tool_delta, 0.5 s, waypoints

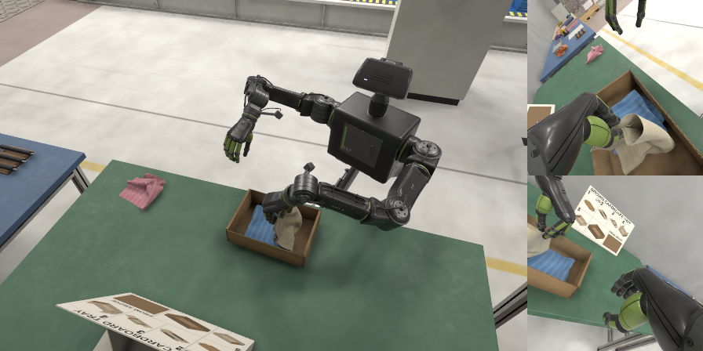R -100 848 890, -14 97 -22, -52 -26 -81, 40, tips 15 19 125, 21 74 126, 4 74 126, -12 75 121, -27 77 109. L 33 901 662, 11 99 3, 92 -9 -37, 0, tips 15 -35 126, 22 -49 125, 3 -49 126, -13 -47 122, -28 -49 110. Base. Camera 1014, -1 73 68, 100 2 0

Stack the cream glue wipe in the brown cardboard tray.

R500500500500500500501t500500500i501500500m500500500r500500500l500499500 L497449535492500500500t502479493i498509496m501505497r500500499l500500500 B500500500
